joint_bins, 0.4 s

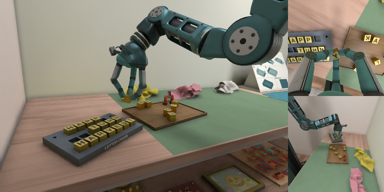R joints 5 16 93 38 -87 113, 525 30 99, 13 1 -99, -42 -91 -6, 20, tips 0 -18 152, 13 8 151, -18 11 152. Torso joints 751. Camera 109 419 248, 64 -72 -26, -73 -68 6

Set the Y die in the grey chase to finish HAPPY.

100 140 107 93 163 201 9 128 128 128 128 128 128 128 128 128 128
